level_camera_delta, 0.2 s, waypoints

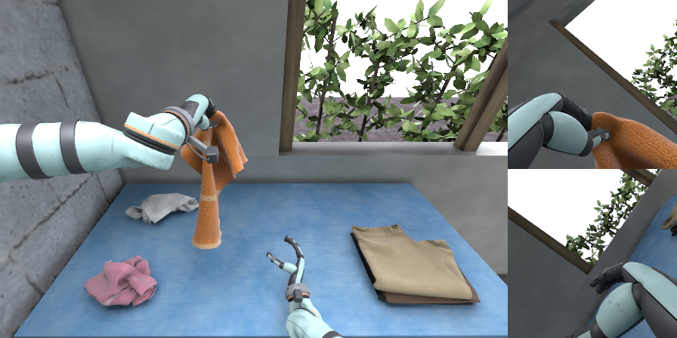R 76 587 483, -68 -26 68, 71 0 71, 70, tips 13 -2 104, 18 81 105, 3 81 105. L -95 200 501, 15 67 73, -14 74 -65, 0, tips 22 -37 103, 17 -49 106, 7 -44 104. Base. Head 0 32. Camera 1533, 0 54 84, 100 0 0

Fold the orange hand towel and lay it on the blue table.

R500500500500500500500t500500500i500500500m500500500 L500500500500500500500t498466476i498532482m497511493 B500500500 E501500
